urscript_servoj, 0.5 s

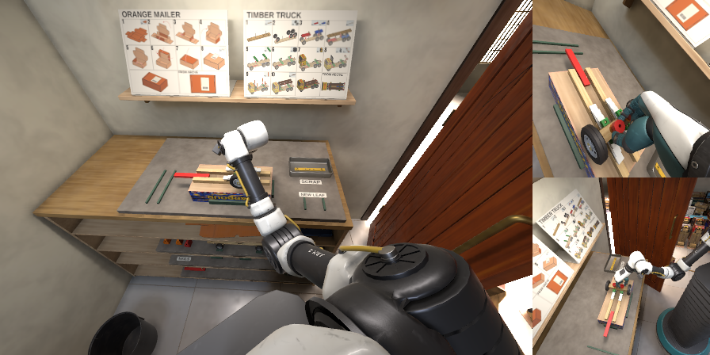R joints 32 3 96 1 -92 4, 573 -254 186, 0 1 -100, 100 -8 0, 9, tips 14 29 124, 15 63 125, 6 44 64, -10 41 57, -21 41 52. Torso joints 445. Base. Head -33 46. Camera 61 -47 689, 59 -37 -72, -54 -84 0
servoj([0.5659, 0.0518, 1.6813, 0.0125, -1.6024, 0.0724])
rq_move(230)
set_thumb([0.014, 0.029, 0.124])
set_index([0.015, 0.063, 0.125])
set_middle([0.006, 0.044, 0.064])
set_ring([-0.010, 0.041, 0.057])
set_little([-0.021, 0.041, 0.052])
set_torso([0.445])
set_base([0.000, 0.000, 0.0000])
set_head([-0.5673, 0.8004])

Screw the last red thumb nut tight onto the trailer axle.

servoj([0.7177, -0.1655, 1.2762, -0.7654, -1.7487, 1.0919])
rq_move(255)
set_thumb([0.017, 0.041, 0.121])
set_index([0.017, 0.050, 0.121])
set_middle([0.006, 0.045, 0.063])
set_ring([-0.011, 0.042, 0.056])
set_base([0.000, 0.000, -0.0001])
